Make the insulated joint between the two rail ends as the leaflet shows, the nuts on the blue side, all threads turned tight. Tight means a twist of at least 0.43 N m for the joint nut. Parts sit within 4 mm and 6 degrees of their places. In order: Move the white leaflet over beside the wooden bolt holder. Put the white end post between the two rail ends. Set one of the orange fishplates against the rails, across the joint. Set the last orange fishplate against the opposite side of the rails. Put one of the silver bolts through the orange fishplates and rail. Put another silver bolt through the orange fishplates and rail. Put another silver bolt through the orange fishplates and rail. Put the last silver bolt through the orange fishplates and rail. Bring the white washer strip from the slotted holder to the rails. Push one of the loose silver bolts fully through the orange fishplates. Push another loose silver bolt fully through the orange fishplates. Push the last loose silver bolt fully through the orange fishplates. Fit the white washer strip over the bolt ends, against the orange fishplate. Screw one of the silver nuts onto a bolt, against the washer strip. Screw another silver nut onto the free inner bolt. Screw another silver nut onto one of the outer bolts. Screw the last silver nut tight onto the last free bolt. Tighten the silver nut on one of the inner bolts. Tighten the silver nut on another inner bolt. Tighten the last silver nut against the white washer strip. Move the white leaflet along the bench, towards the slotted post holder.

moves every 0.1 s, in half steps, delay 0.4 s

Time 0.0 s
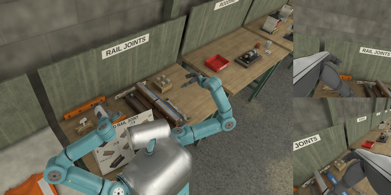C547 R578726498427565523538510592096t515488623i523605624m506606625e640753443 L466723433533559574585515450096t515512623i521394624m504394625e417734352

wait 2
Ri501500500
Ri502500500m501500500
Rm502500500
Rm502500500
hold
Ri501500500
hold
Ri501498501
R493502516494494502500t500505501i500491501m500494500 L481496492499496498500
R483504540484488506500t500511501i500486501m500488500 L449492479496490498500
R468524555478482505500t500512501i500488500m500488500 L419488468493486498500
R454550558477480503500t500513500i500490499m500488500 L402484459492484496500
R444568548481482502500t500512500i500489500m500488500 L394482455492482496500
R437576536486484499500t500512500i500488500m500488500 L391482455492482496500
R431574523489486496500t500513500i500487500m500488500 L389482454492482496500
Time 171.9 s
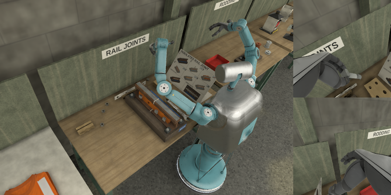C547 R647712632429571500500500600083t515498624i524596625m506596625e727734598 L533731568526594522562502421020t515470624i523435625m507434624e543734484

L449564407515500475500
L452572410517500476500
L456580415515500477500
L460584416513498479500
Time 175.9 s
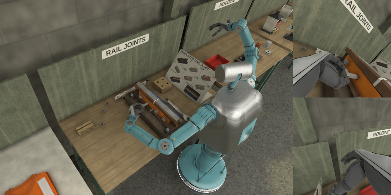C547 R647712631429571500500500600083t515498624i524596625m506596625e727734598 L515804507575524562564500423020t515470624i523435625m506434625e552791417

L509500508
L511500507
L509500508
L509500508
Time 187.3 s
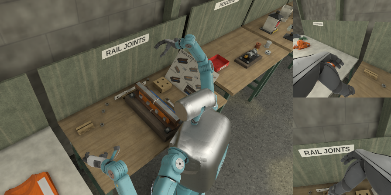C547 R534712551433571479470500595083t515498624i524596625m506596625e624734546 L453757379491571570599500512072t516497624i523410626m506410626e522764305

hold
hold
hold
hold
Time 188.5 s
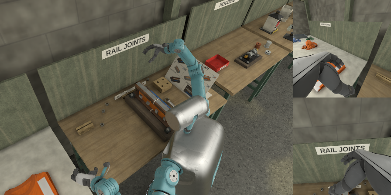C547 R518712537434571476466500594083t515498624i524596625m506596625e605734534 L445757361488571570599500517072t516497624i523410626m506410626e517764287

R456602547505476475500t500512500i500488500m500488500
R459606544507480476500t500511500i500488500m500488500
R461608540508482478500t500509500i500489500m500489500
R462608539509484480500t500502500i500498500m500498500e472522497
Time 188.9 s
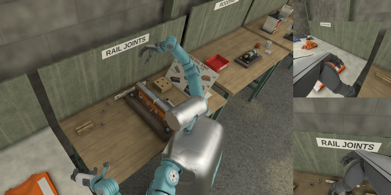C547 R510724544452581466451508587062t515509624i524585625m506586625e598735533 L445757361488571570599500517072t516497624i523410626m506410626e517764287

R466610538508486481500t501513498i499493499m500493498
R470610535507488484500t500501500i500498500m500498500
R470614533506490485500t500505499i500496499m500496499
R471614531507492486500t501515496i499491498m500491498
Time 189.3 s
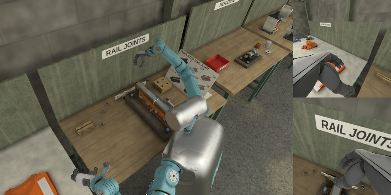C547 R502747554472589464441513579036t515521624i524571625m506572625e589740534 L445757361488571570599500517072t516497624i523410626m506410626e517764287

R474614529508494488500t500498500i500501500m500500501
R479614528507496489500t499495501m500502501
R482616525505496491500
R485612520504496492500
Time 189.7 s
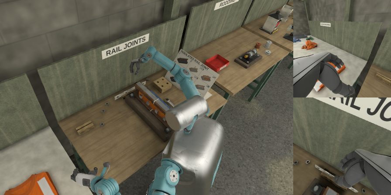C547 R496771561487593466436518574027t515526624i523568625m506569625e582746533 L445757361488571570599500517072t516497624i523410626m506410626e517764286

R490592513503498495500e481530490
R495568507503500497500e492520496
R498536504
hold
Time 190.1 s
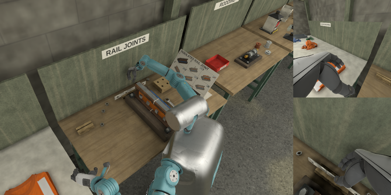C547 R492795567496595470434520573029t515525624i523569625m506569625e575755531 L445757361488571570599500517072t516497624i523410626m506410626e517764286

hold
hold
hold
R500500500
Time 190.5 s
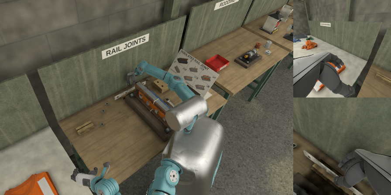C547 R491808568498596471434521573030t515524624i523569625m506569625e572760529 L445757361488571570599500517072t516497624i523410626m506410626e517764287

R503500500
hold
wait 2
R501522502
R500544503
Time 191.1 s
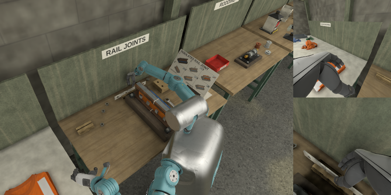C547 R492807568498596471434520573030t515524624i523569625m506569625e572760529 L445757361488571570599500517072t516497624i523410626m506410626e517764287

R500548503
R498538501
R500532500
R500528500
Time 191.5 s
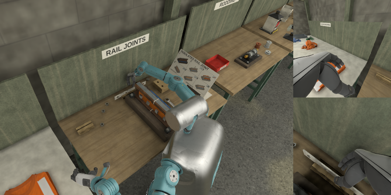C547 R492811569498596471434520573030t515524624i523569625m506569625e572761529 L445757361488571570599500517072t516497624i523410626m506410626e517764287

R500516500
R500504500
hold
hold
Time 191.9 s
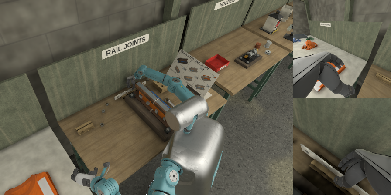C547 R492819569498596471434520573030t515524624i523569625m506569625e571765528 L445757361488571570599500517072t516497624i523410626m506410626e517764287

Rt500502500i500498500m500497500
Rt500504500i500496500m500495500
hold
Rt500504500i500496500m500495500
Rt500503500i500496500m500495500
Rt500503500i500496500m500495500
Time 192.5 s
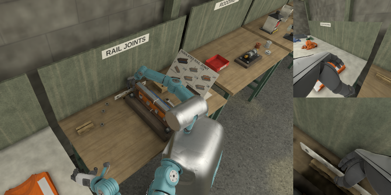C547 R492820569498596471434520573029t515525624i523569625m506568625e571766528 L445757361488571570599500517072t516497624i523410626m506410626e517764287

Rt500503500i500496500m500495500
Rt500503500i500496500m500495500
Rt500504500i500496500m500495500
Rt500504500i500496500m500495500
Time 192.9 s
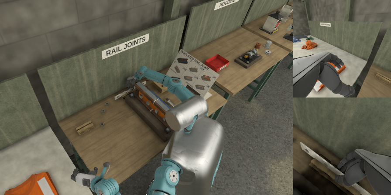C547 R492820569498596471434520573018t515529624i523563625m506562625e571766528 L445757361488571570599500517072t516497624i523410626m506410626e517764287

Rt500504500i500496500m500495500
Rt500504500i500496500m500495500
Rt500499500i500495500m500499499
Ri500495500m500500499
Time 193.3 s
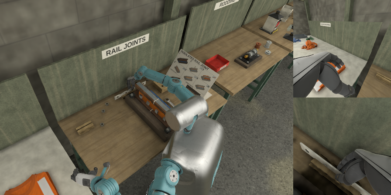C547 R492820569498596471434520573009t515533624i523559625m506556625e571766528 L445757361488571570599500517072t516497624i523410626m506410626e517764287

Rt500502500i500499500m500497499
Rt500507499i500500499m500496499
Rt501509498i500500499m499495498
Ri499498499m499495498
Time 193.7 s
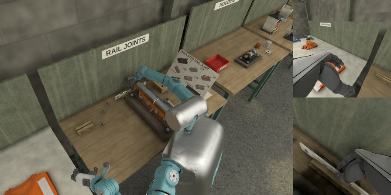C547 R492820569498596471434520573004t515534624i524554625m507553626e571766528 L445757361488571570599500517072t516497624i523410626m506410626e517764287

Rm499494498
Ri499497499
Rt500506498
hold
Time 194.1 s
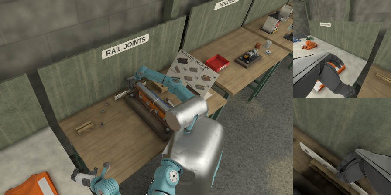C547 R492820569498596471434520573002t515536624i524554625m507553626e571766528 L445757361488571570599500517072t516497624i523410626m506410626e517764287

hold
hold
R500482500
R500464500
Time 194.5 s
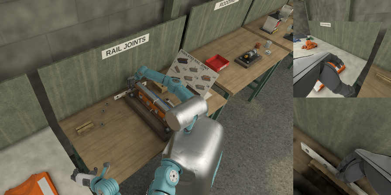C547 R492820569498596471434520573001t515536624i523553625m506552626e571766528 L445757361488571570599500517072t516497624i523410626m506410626e517764287

R500450500
R502448499
R506440498500504500500
R512430498501508502500
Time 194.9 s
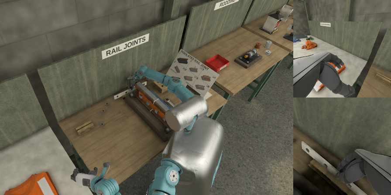C547 R492818569498596471434520573001t515536624i523553625m506551626e571766528 L445757361488571570599500517072t516497624i523410626m506410626e517764287

R520414496500514503500
R532404495497522503500e542458517
R546398493495532504500e552456519
R559398493495538504500e562462516
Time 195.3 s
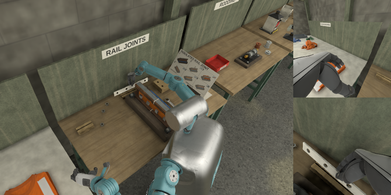C547 R492806569497596471436520574001t515536624i523553625m506551626e573761530 L445757361488571570599500517072t516497624i523410626m506410626e517764287

R574406496493546504500e568468514
R584420496488550505500
R580446497487546503500
R563468498487538500500i500499500m500495497
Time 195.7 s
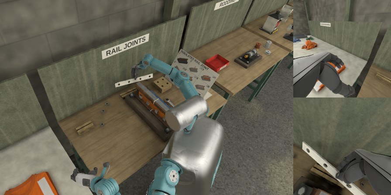C547 R500785567489595471450520584001t515536624i523553625m506551626e582753533 L445757361488571570599500517072t516497624i523410626m506410626e517764287

R536488499492522499500
hold
hold
hold
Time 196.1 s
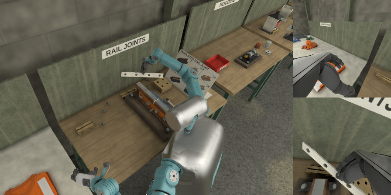C547 R516770566476592471480525595001t515536624i523553625m506551626e596748536 L445757361488571570599500517072t516497624i523410626m506410626e517764287

hold
B501507494
B502518484
B504531473
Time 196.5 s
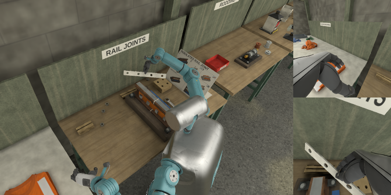C547 R519770566474592470486527595001t516536624i524554626m507551626e599748536 L445757361488571570599500517072t516497624i523410626m506410626e517764287

B506543463
R499498498 B507552455
B508557450
B509560448
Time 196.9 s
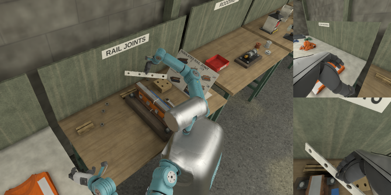C547 R521770565473592470489528595001t516536624i524554626m507551626e600748533 L441756362490571570599500514072t516497624i523410626m506410626e512764286

B509560449
B508556451
B507550456
Rt498506498i500497499m499495497 B506541464
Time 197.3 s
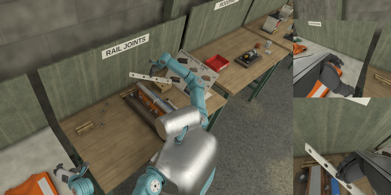C547 R531769555469592475503527596001t516536624i524554626m507551626e604748514 L423757366500571571600500500072t516497624i523410626m506410626e484764280

B504530474
B502518484
hold
hold
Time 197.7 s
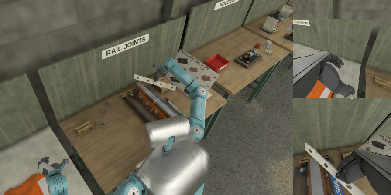C547 R538769544466592480517527595001t516536624i524554626m507551626e605748492 L404757372511571570599500485072t516497624i523410626m506410626e452764279

hold
hold
hold
hold
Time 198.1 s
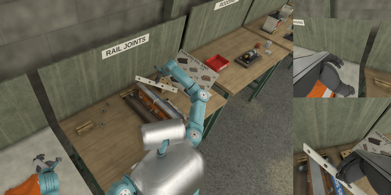C547 R540769541465592481521527594001t515536624i524553625m507551625e605748484 L399757375514571569598500481072t516497624i523410626m506410626e440764280

hold
R533506486493522504500
R566518470484542506500
R581546460478554508500
R573576456475556507500
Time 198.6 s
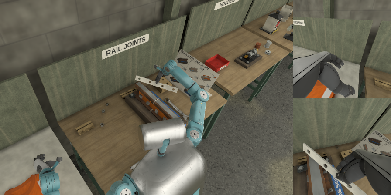C547 R541770541465592481520527594001t515536624i524553625m507551625e605748484 L400757375513571569598500481072t516497624i523410626m506410626e440764280

R552598452477550503500t500507498i499499499
R529602453480540501500
R505586459486526501500
R490560469491514502500
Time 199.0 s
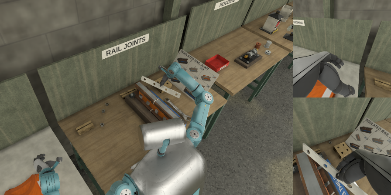C547 R551774536457588482542537583001t515536624i524553625m507551625e614750481 L400757375513571569598500481072t516497624i523410626m506410626e440764280

R489532483
hold
R497500500500500500500
R500498500
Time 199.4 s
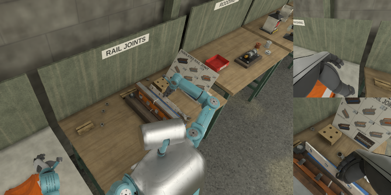C547 R558794526450585484562549561001t515536624i523554625m507551625e624755476 L400757375513571569598500481072t516497624i523410626m506410626e440764280

R499498498503500497500
R492500494513496487500
R483500488522490479500
R481500487522490479500
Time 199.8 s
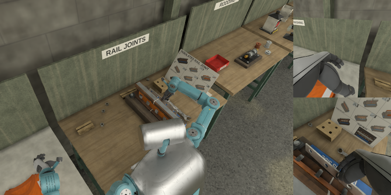C547 R556798524449584484564550559001t515536624i523554625m507551625e624756476 L400757375513571569598500481072t516497624i523410626m506410626e440764280

R485500489517494483500e486494509
R487500490
R488500492502498496500
R491502492
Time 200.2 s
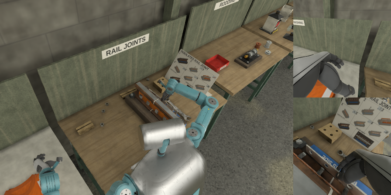C547 R554798523458591491565537566001t515536624i523554625m507551625e623756477 L400757375513571569598500481072t516497624i523410626m506410626e440764280

R491502492
R491502492
R491502492
hold
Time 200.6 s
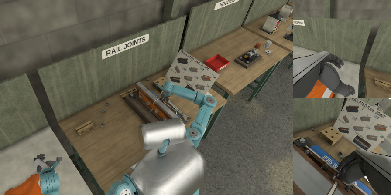C547 R552798521464593495566529569002t515535624i523554625m507551625e620756478 L400757375513571569598500481072t516497624i523410626m506410626e440764280

R497502497
hold
hold
R497502500491500508500
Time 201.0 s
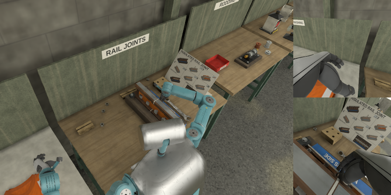C547 R551798520465593495566528569002t515535624i523554625m507551625e619756479 L400757375513571569598500481072t516497624i523410626m506410626e440764280

R498504501483498514500
R498504501479498515500
R498502501477498516500
R498500501477498516500
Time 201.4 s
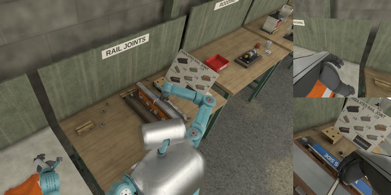C547 R551798520464593495566529569002t515535624i523554625m507551625e619756479 L400757375513571569598500481072t516497624i523410626m506410626e440764280

R497500500477498516500
R497500500477498516500t501509498i500498500m499494498
R497500500478498518500
R497500500478498518500
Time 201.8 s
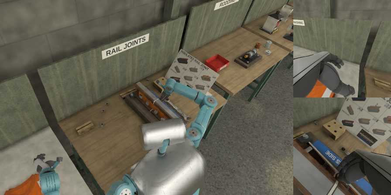C547 R551799520454587481561546564004t515534625i523553625m507553626e620756478 L400757375513571569598500481072t516497624i523410626m506410626e440764280

R498500501477498516500
R501500502477500516500t500503499i500498499
R501500502480500514500
R501498502488500507500
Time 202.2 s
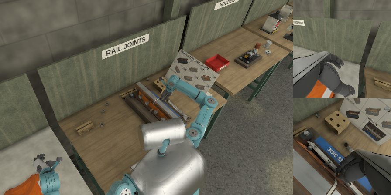C547 R550798519445577467554563556000t516540623i523552625m507550625e621756478 L400757375513571569598500481072t516497624i523410626m506410626e440764280

hold
R500500500498500501500
hold
Rt499500500i500500501m500499500
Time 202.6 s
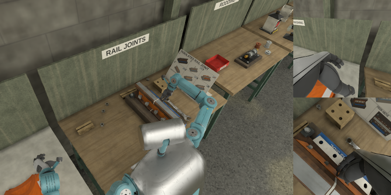C547 R550798519438565456546576546000t516541623i524551624m506549625e621757478 L400757375513571569598500481072t516497624i523410626m506410626e440764280

hold
hold
R500502500t500502499i499499499m500499499
hold
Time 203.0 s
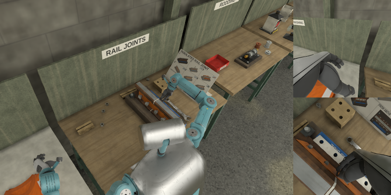C547 R550797519437564455546577545000t516541623i524551624m506549625e620757478 L400757375513571569598500481072t516497624i523410626m506410626e440764280

hold
Rt500502500
hold
R501500502
R508498506
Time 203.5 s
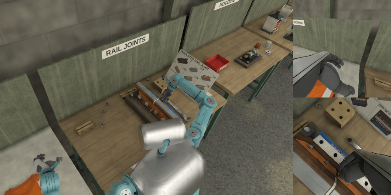C547 R550798519437564455546577545000t516540623i523551625m506549625e620757478 L400757375513571569598500481072t516497624i523410626m506410626e440764280

R513498510
R516504513i500499500
R515514511
R508524506
R501528502
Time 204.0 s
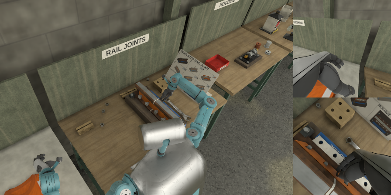C547 R551798520438564455546577545000t516540624i523552625m507549625e620757478 L400757375513571569598500481072t516497624i523410626m506410626e440764280

R495524497
R492516494
R491506492
R491502492
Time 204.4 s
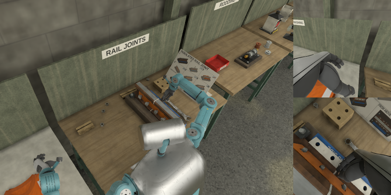C547 R553801522437564455546577545000t516540624i523552625m507549625e621758478 L400757375513571569598500481072t516497624i523410626m506410626e440764280

R491500492
R492500494
hold
hold
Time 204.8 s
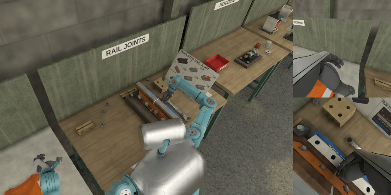C547 R551804520438564455546577545000t516540624i523551625m507549625e621759478 L400757375513571569598500481072t516497624i523410626m506410626e440764280

hold
R515486511t499500500i500501500m500501500
R526470522t499489501i502512502m501513502
R529458526t499473502i502523502m502527502
R521458519t500465501i501530501m500537501
